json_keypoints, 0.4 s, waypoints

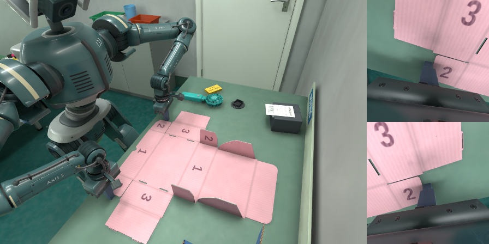R 271 -240 13, 1 -7 -100, 0 -100 7, 0. L 258 197 13, 0 7 -100, 7 -100 -7, 0. Base. Camera 700 -461 676, -35 66 -66, 90 42 -6
{"right": {"points": [269.8, -231.6, 132.4, 270.7, -229.5, 12.0, 270.6, -249.5, 13.3]}, "left": {"points": [258.1, 188.2, 132.4, 258.7, 186.6, 12.0, 257.3, 206.5, 13.4]}, "base": [0.0, 0.0, 0.000]}

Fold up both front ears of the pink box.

{"right": {"points": [306.1, -220.3, 147.5, 273.3, -218.1, 31.7, 272.5, -238.0, 33.2]}, "left": {"points": [296.0, 179.3, 147.0, 262.2, 174.8, 31.5, 260.1, 195.1, 33.1]}, "base": [0.5, -0.1, 0.000]}
